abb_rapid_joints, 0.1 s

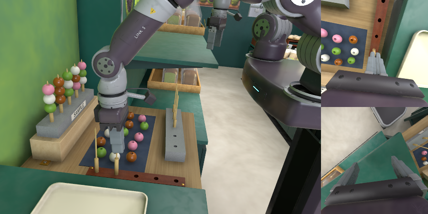R joints 54 1 13 129 0 37 -29, 220 -404 259, 0 0 -100, 43 90 0, 94. L joints 3 48 23 70 -1 44 -3, 512 217 81, -10 0 -99, 0 100 0, 3. Torso joints 780. Base. Camera 393 740 450, 3 -91 -42, -99 -8 9
T_ROB_R: MoveAbsJ [53.9,1.2,12.7,129.1,0.4,36.9,-28.6], vmax, fine, tool0;
T_ROB_R: g_MoveTo 94.0;
T_ROB_L: MoveAbsJ [3.4,48.3,23.4,70.2,-0.5,43.8,-3.2], vmax, fine, tool0;
T_ROB_L: g_MoveTo 3.2;
Set_torso [780.5];
Set_base [0.0,0.0,0.0];

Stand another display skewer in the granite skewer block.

T_ROB_R: MoveAbsJ [54.0,1.2,12.7,129.1,0.4,36.8,-28.7], vmax, fine, tool0;
T_ROB_L: MoveAbsJ [2.3,42.3,23.4,74.1,-0.3,46.1,-2.1], vmax, fine, tool0;
T_ROB_L: g_MoveTo 0.2;
